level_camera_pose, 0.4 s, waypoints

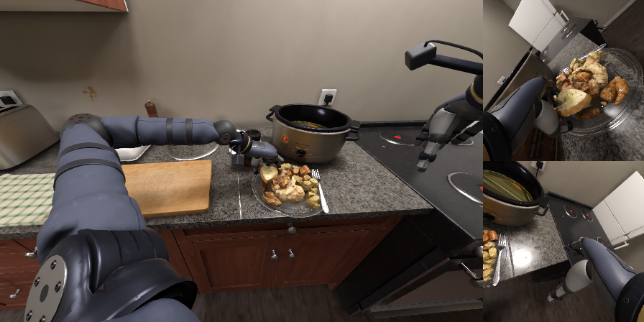R 371 190 285, 0 100 0, 66 0 75, 96, tips 15 -12 123, 21 106 124, 4 106 125, -13 107 122, -28 104 102. L 96 382 453, 22 97 14, -96 24 -13, 15, tips 17 -26 107, 17 -69 108, 6 -44 73, -10 -41 65, -22 -39 58. Camera 429, 0 60 80, 100 0 0
R593547321500600500566500575096t500500500i500500500m500500500r500500500l500500500 L524595363522597514404524487015t500500500i500500500m500500500r500500500l500500500

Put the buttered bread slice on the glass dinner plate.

L524597363522596514404524487014t500499499i500501500m500500498r500500499
